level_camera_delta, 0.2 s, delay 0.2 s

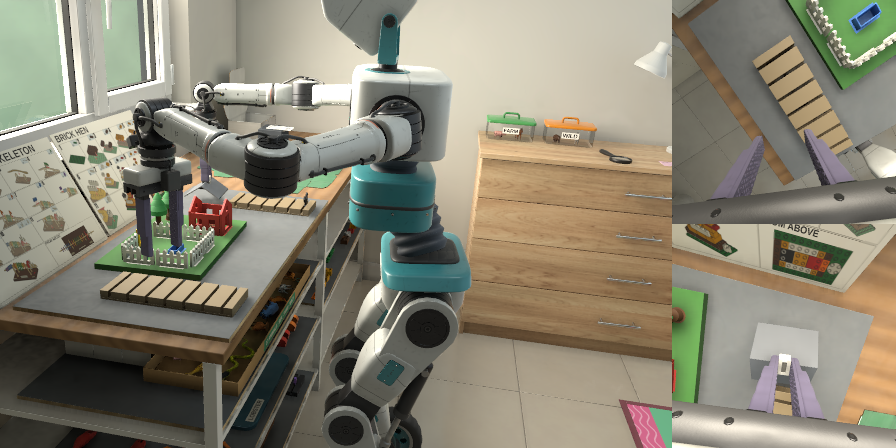R -376 544 1880, 0 100 0, 10 0 99, 17. L -324 482 1161, 0 100 0, 58 0 82, 62. Base. Camera 641, 2 34 94, 100 -5 0

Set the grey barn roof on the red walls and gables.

R515443437499459499483 L500500500 B500500500
